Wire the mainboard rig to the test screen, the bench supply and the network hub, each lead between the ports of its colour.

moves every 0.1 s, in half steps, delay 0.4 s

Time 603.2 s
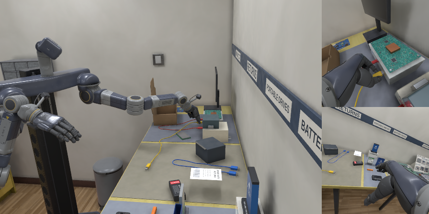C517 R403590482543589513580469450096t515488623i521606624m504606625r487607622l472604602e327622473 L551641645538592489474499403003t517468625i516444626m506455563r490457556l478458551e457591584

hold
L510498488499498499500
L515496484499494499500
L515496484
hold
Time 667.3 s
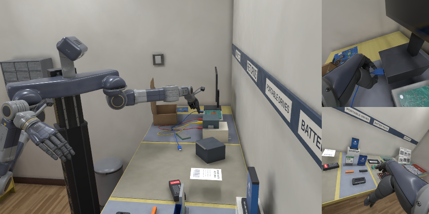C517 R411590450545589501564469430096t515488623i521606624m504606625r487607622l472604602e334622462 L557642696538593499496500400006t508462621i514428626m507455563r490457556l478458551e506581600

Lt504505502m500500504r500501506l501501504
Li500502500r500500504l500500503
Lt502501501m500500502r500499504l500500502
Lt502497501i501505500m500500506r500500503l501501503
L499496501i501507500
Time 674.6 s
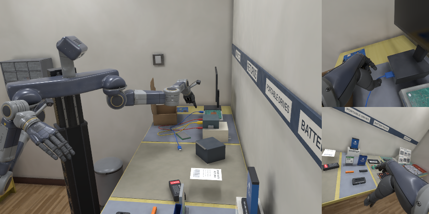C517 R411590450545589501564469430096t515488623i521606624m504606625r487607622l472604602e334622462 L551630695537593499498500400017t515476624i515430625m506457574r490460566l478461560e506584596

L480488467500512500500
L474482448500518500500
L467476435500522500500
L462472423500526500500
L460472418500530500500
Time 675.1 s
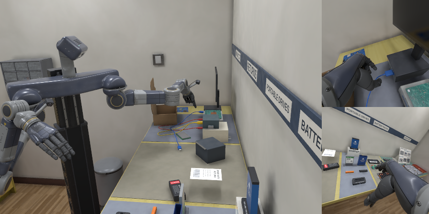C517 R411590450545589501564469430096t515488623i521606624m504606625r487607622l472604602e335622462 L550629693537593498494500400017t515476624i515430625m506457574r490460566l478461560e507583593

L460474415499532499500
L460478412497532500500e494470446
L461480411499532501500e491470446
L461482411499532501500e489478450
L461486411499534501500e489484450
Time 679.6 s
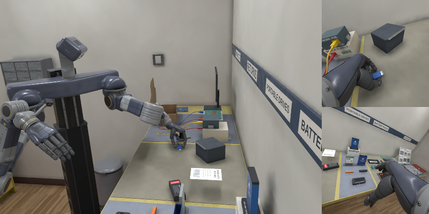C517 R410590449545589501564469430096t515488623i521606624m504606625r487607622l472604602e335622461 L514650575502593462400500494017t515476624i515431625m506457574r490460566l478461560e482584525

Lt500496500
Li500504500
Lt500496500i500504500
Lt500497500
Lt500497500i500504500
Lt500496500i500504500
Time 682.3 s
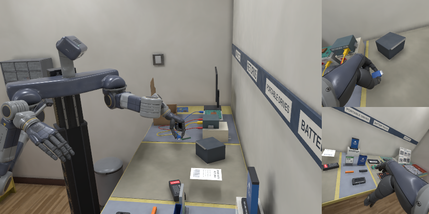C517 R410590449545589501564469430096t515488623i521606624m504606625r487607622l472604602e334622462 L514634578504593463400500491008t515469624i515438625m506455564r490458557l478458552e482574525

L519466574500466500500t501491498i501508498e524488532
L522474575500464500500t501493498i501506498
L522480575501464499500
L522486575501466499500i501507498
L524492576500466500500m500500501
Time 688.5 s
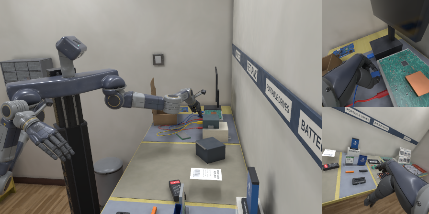C517 R410590450545589501564469430096t515488623i521606624m504606625r487607622l472604602e335622462 L558641671536593495486501401005t513467623i515438625m507455563r490457556l478458551e507590576

hold
L516504488
hold
Lt511465481
L519504488
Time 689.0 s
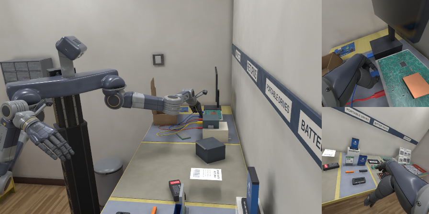C517 R410590450545589501564469430096t515488623i521606624m504606625r487607622l472604602e335622462 L559641671536593497490501401004t512464623i515436625m507455562r490457556l478458551e507591575

hold
L512502492499506499500
L504500496499508499500
L497500500499508499500
L493498501499506499500e503486503
L493498501
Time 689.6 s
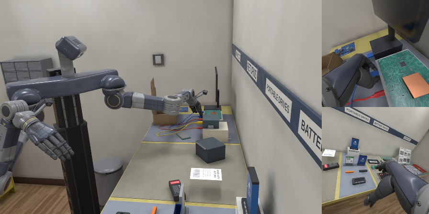C517 R410590450545589501564469430096t515488623i521606624m504606625r487607622l472604602e335622462 L559641671536593497490501401004t512464623i515436625m507455562r490457556l478458551e507591575

hold
hold
L491496502
L488496505
hold
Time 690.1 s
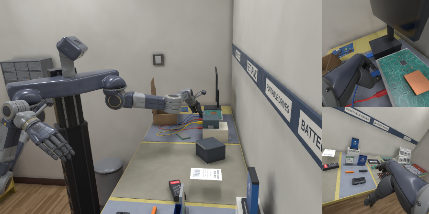C517 R411590450545589501564469430096t515488623i521606624m504606625r487607622l472604602e335622462 L559642671537593495485501401004t515465623i515436625m507455562r490457556l478458551e507589575

hold
L496496501500500500500
hold
hold
hold
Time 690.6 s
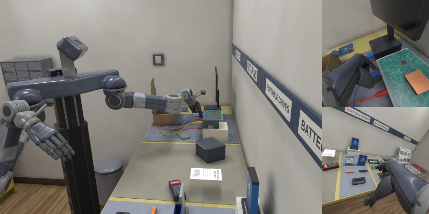C517 R411590450545589501564469430096t515488623i521606624m504606625r487607622l472604602e334622462 L558642671537593495484500401004t517465623i516437625m507455562r490457556l478458551e507589576

L497498500
hold
hold
hold
Lt506465482i509540477
Lt502482493i503521492
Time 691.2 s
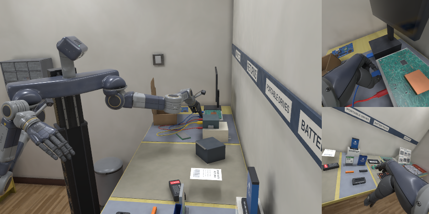C517 R411590450545589501564469430096t515488623i521606624m504606625r487607622l472604602e335622462 L559642671537593495484501401004t516465623i516437625m507455562r490457556l478458551e507589576

Lt500501500i501500500
Lt500501500i500498500
Lt500502500i500497500
Lt500503500i500497500
Lt500507500i500495500m500501503r500501502l501501502
Lt499507500i500495500m500501506r500501504l500501503
Lt499505501i500499500l501502506
Lm500500506r500501507
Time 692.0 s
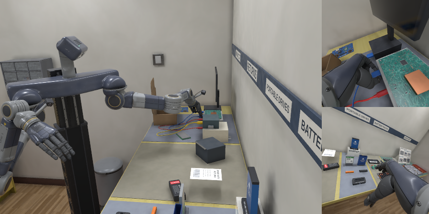C517 R411590450545589501564469430096t515488623i521606624m504606625r487607622l472604602e335622462 L559642671537593495484500401008t516468624i515434625m507455562r490457556l478458551e507589576

Lm500500506r500501505
L494494503r500501504l500500502
L491490505r500500502l500500502
L487480507m499500502r500500502
L486466505
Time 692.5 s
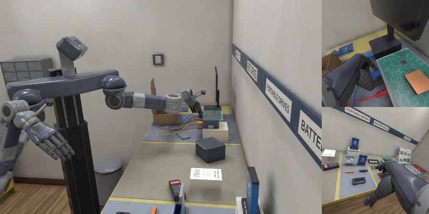C517 R411590450545589501564469430096t515488623i521606624m504606625r487607622l472604602e335622462 L558642671537593495485500401017t515476624i515430625m507456569r490459561l478461556e507589576

L477452505501502501500l501500501
L464442508506506503500
L464448511513512505500e502476496
L474460513521520508500e500490494
L482472516527524508500e500502497
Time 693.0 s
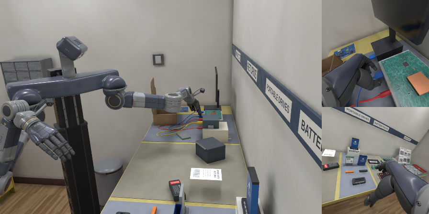C517 R411590450545589501564469430096t515488623i521606624m504606625r487607622l472604602e335622462 L557637672537593495485500401017t515476625i515431625m506457574r490459566l478461559e507587576

L487478515527524508500
L488478514525524507500
L487478515527524505500
L484480515528524504500
L485480514527524503500
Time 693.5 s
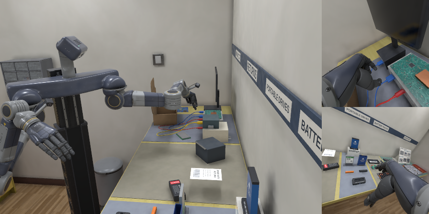C517 R410590450545589501564469430096t515488623i521606624m504606625r487607622l472604602e335622461 L549626675531595504470514405017t515476625i516431625m506457574r490459566l479461559e508583574

L485482514525524501500
L485482514525524501500
L488484511523520501500
L491488508517516501500
L493492504510510499500
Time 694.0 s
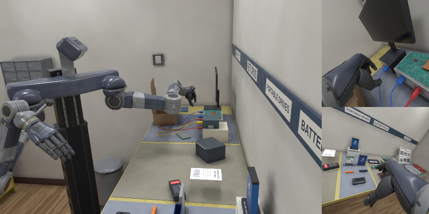C517 R410590450545589501564469430096t515488623i521606624m504606625r487607622l472604602e335622461 L546620680529593521449534421017t515476625i516431625m506457574r490459566l479461559e507589574

hold
hold
L499500501
hold
hold
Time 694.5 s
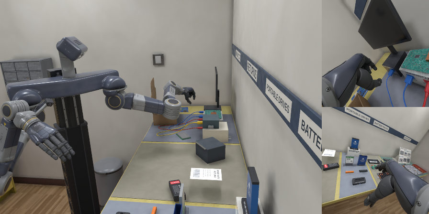C517 R411590450545589501564469430096t515488623i521606624m504606625r487607622l472604602e335622461 L544616683533588533437547438017t515476625i516431625m506457574r490459566l479461559e506596577

R497494500e500494503 L497494500e500488497
R497486500e500486503 L497484500e500480497
R496478501e500478503 L497476500e500476497
R496470501e500470500 L496468501e500470497
R496460501e501462499 L496460501e500464497
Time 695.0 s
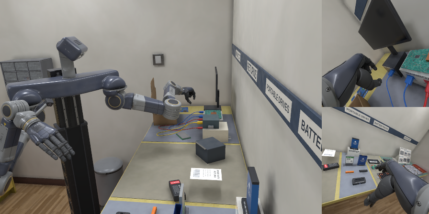C517 R411590450545589501564469430096t515488623i521606624m504606625r487607622l472604602e335621461 L544616683533588533437547438017t515476625i516431625m506457574r490459566l479461559e506595577

R497454500e502454496 L496454501e501458499
R499450501e502452493 L497450500e501456499
R499456501e503456497 L497454500e501458499
R496458501e501460499 L499456501e499460499
R496458501e500460500 L499458501e500460500
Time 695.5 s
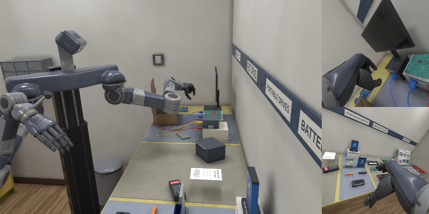C517 R410580450545589501564469430096t515488623i521606624m504606625r487607622l472604602e335612461 L544606683534588533437547438017t515476625i516431625m506457574r490459566l479461559e506586577

R497458500e500460500 L497458500e500460497
R497462500e500462503 L497460500e500462497
R496462501e500462503 L497460500e500460497
R496458501e500458500 L497456500e500458497
R497458500e500460500 L496458501e499460499
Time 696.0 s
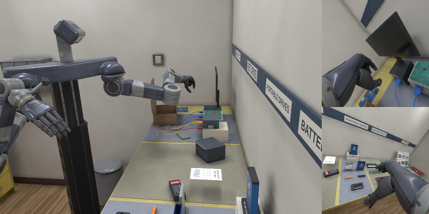C517 R411569450545589501564469430096t515488623i521606624m504606625r487607622l472604602e335602460 L544595683533588533437547438017t515476625i516431625m506457574r490459566l479461559e506577577

R497458500e500460500 L497458503e500460500
R496460501e500462500 L497460503e499460499
R496462501e501462501 L497460500e500462497
R496460501e500460500 L497458500e500462497
R497460500e500460500 L497458500e500462497
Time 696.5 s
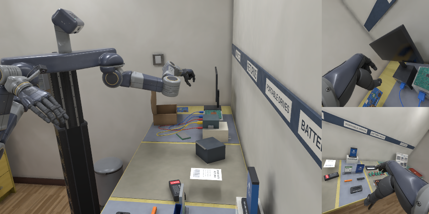C517 R411558449545589501564469430096t515488623i521606624m504606625r487607622l472604602e335591460 L544584683533588533437547438017t515476625i516431625m506457574r490459566l479461559e506565577

R497460500e500460500 L496458501e500460497
R497462503e501462501 L496462501e500462497
R497460503e501462501 L497462500e500462497
R496458501e500458500 L497458500e500460497
R497458500e500460500 L497456500e500460497
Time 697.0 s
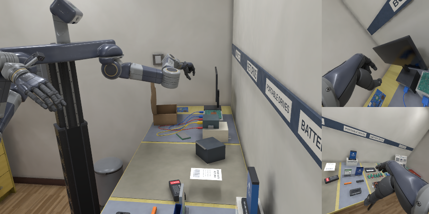C517 R411547449545589501564469430096t515488623i521606624m504606625r487607622l472604602e335580460 L544573683533588533437547438017t515476625i516431625m506457574r490459566l479461559e506554577

R497460500e501462501 L496458501e499460499
R496460501e501460501 L496458501e499458499
R496458501e500458500 L497456503e501458499
R496458501e500460500 L497458503e500460497
R496462501e500464503 L497462500e500462497
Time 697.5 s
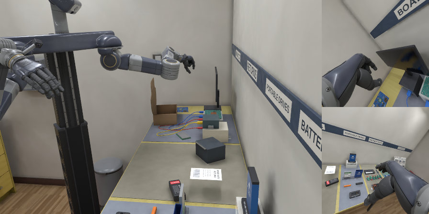C517 R411535450545589501564469430096t515488623i521606624m504606625r487607622l472604602e335566460 L544561683534588533437547438017t515476625i516431625m506457574r490459566l479461559e506541577

R496470501e498470507 L497470500e499466496
R497478500e497478508 L496478501e497474497
R497486500 L496486501
hold
R496498501
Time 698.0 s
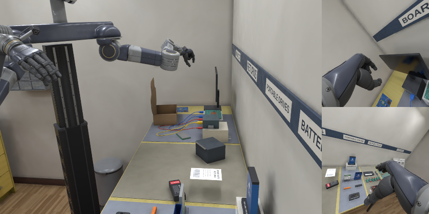C517 R411524450545589501564469430096t515488623i521606624m504606625r487607622l472604602e335556461 L544550683534588533437547438017t515476625i516431625m506457574r490459566l479461559e506530577

hold
hold
Li499499500
Lt500505501i500493502m500499506r500501502
Lt499517502i500484502m499496524r500502517l501503508
Lt500529500i503471500m498472545r498482545l500498530
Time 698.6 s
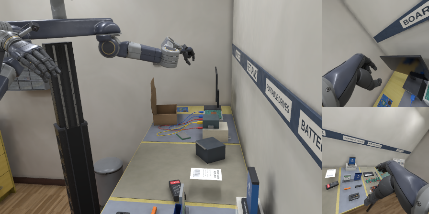C517 R411523450545589501564469430096t515488623i521606624m504606625r487607622l472604602e335554461 L544549683534588533437547438017t515476625i515431625m506457574r490459566l479461559e506528577

Lt500531497i503472497m499448543r495455553l496470547
Li502482497m499447527r497440538l493441537
Li504491498m499463508r500453513l494442515
Lt500504499m500481500r501473500l496461496
Lr501487498l499483494
hold
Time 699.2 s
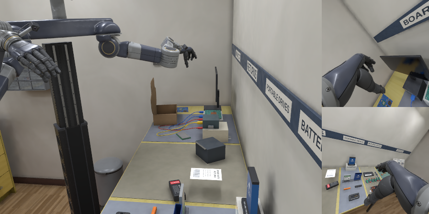C517 R411523450545589501564469430096t515488623i521606624m504606625r487607622l472604602e335554461 L544549683534588533437547438088t515508624i518398625m504413625r486423622l476436607e506528577

hold
hold
hold
L484498504501504504500t500494501i500503500m500503500r500502500l500502501
L470496506501510507500t500484501i500511500m500511500r500510500l500508504
L451496512502516511500t500484501i500511500m500513500r500511500l500510505
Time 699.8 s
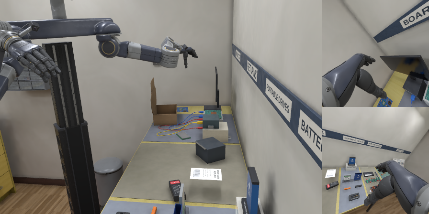C517 R411523450545589501564469430096t515488623i521606624m504606625r487607622l472604602e335554461 L544549683534588533437547438096t515512623i521396625m504394625r488394622l472396603e506528577

L434496517504522516500t500486500i500508499m500512500r500511500l500511504
L427496518503526519500t500487500i500509499m500512500r500511500l500512502
L424496518505526520500t500485500i500513500m500512500r500511500l500511501e494494562
L424500518506526519500t500485500i500513500m500512500r500511500l500513500e492494562
L424504515506526519500t500489500i500513500m500512500r500512500l500511500e487500563
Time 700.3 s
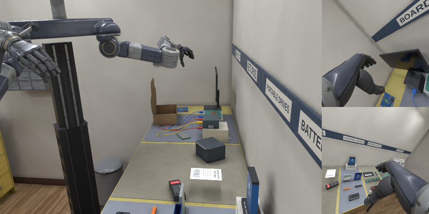C517 R411523450545589501564469430096t515488623i521606624m504606625r487607622l472604602e335554461 L537549684530590532428543446076t515497624i521407625m504405625r488404622l473406607e506529581

L424510515506526519500t500498500i500511500m500512500r500512500l500505500e483506562
L424514515508526517500t500499500i500505500m500505500r500511500l500504500
L424518518508528517500t500499500i500504500m500505500r500506500
L424524518511528517500i500501500m499500500r500503500l500502500
L423530516512526516500t501492499i500504500m500502500
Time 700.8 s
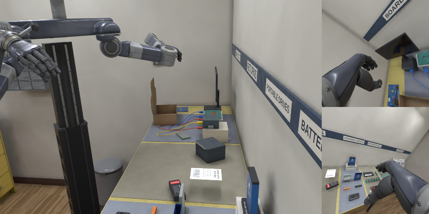C517 R411523450545589501564469430096t515488623i521606624m504606625r487607622l472604602e335554462 L514550689520593531409529471038t515478624i521426625m504425625r488423622l473426609e503530602

L424532515512526516500t500499500i500501500
L424536515512526516500t500494499i500504500m500503500e465522545
L426540514511526515500t500503500i500499500m500501500
L433550513511522512500
L446560512509518510500t500503501
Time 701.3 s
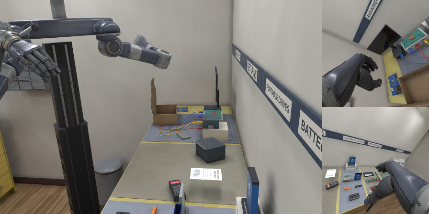C517 R411523450545589501564469430096t515488623i521606624m504606625r487607622l472604602e335554462 L496556693514592536401516495030t515475624i521431625m504428625r488429622l473427609e496534614

L469552507505510506500
L489536502
L497520500
hold
hold
